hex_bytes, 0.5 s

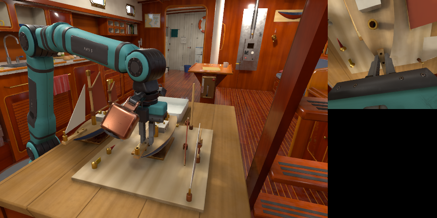R -46 291 518, 0 100 1, 96 0 -28, 15. Base. Camera 1224, 1 35 94, 100 -2 0

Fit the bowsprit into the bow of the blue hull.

7FF8058AC7FE7EF80EE97800800800
